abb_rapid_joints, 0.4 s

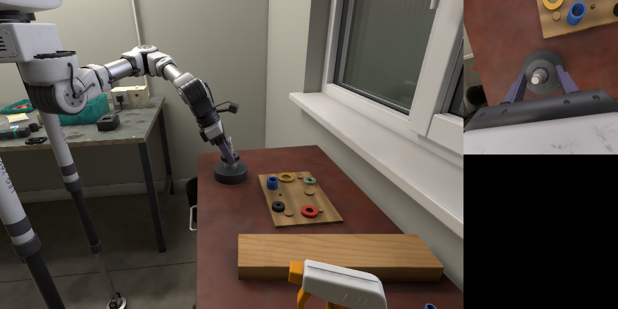R joints -63 99 96 131 112 71 -73, 696 -18 81, 43 -1 -90, -3 -100 0, 59. Torso joints 613. Base. Camera 616 -787 450, 10 90 -43, 99 -13 -3
MoveAbsJ [-62.8,98.8,95.9,131.4,111.8,70.7,-72.5], vmax, fine, tool0;
g_MoveTo 58.6;
Set_torso [612.9];
Set_base [0.0,0.0,0.0];

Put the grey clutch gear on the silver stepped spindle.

MoveAbsJ [-62.4,97.5,98.1,131.2,114.4,70.0,-73.2], vmax, fine, tool0;
g_MoveTo 48.6;
